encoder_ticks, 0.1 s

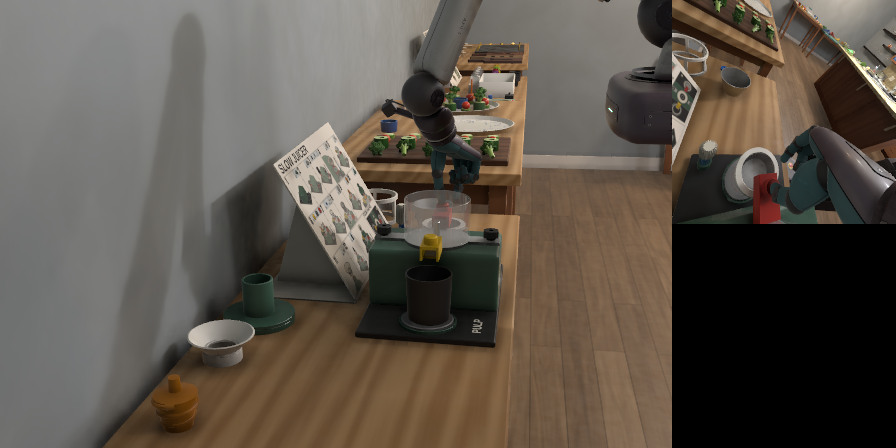R joints 13 59 22 104 122 -60 -9, 430 -66 174, 3 3 -100, -51 -86 -4, 19, tips 14 23 124, 15 70 125, 7 44 73, -10 40 66, -21 39 59. Torso joints 841. Base. Camera 275 1449 603, 23 -92 -30, -97 -24 -3
2199,2715,2295,3232,3436,1365,1950,19,14,23,124,15,70,125,7,44,73,-10,40,66,-21,39,59,841,0,0,2048

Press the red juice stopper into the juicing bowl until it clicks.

2189,2737,2286,3213,3438,1344,1942,28,16,16,126,15,78,125,7,44,73,-10,40,65,-21,40,59,839,0,0,2048
